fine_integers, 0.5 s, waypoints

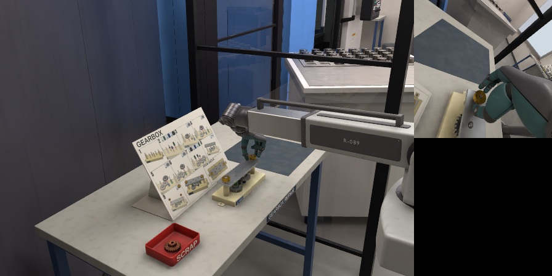R 685 -237 104, -1 1 -100, -34 -94 -1, 37, tips 15 21 122, 24 73 123, 6 73 123, -8 29 68, -17 31 59. Base. Camera 22 999 778, 53 -75 -39, -82 -57 -3
68521,-23668,10364,-30874,5411,109,3702,1531,2082,12216,2372,7316,12303,611,7253,12282,-753,2865,6763,-1685,3129,5914,0,0,0

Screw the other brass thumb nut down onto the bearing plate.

68431,-23583,10326,-28831,-12326,51,3683,1488,2104,12213,2346,7427,12298,610,7338,12279,-897,3147,7744,-1753,3239,6913,-2,-4,1
